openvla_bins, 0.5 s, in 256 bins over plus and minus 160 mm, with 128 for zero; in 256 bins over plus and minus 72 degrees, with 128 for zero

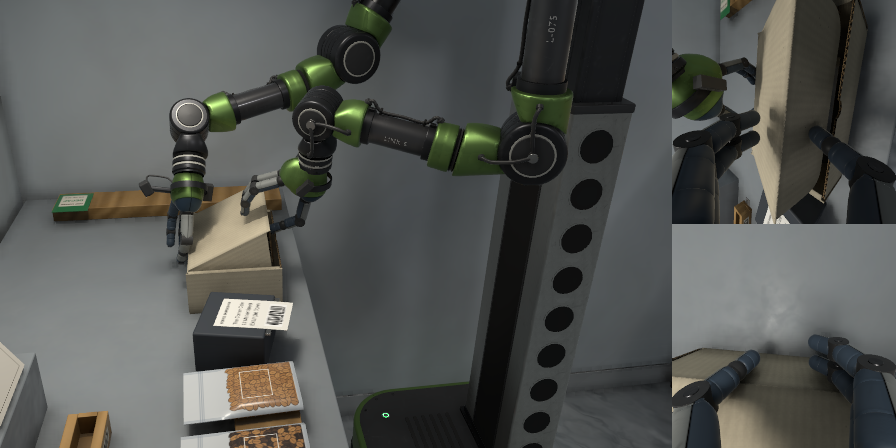R -297 45 1225, -22 90 37, -34 -43 84, 49, tips 0 -34 145, 12 33 147, -12 33 146. L -137 -15 1188, -71 57 41, 71 57 42, 49, tips 0 34 146, 12 -32 147, -12 -32 147. Base. Camera 1463, 3 -89 -45

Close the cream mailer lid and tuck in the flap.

128 128 128 128 128 128 101 128 128 128 128 128 128 128 128 128 140 141 137 131 139 106 96 128 127 127 128 128 128 128 128 128 128 128 128
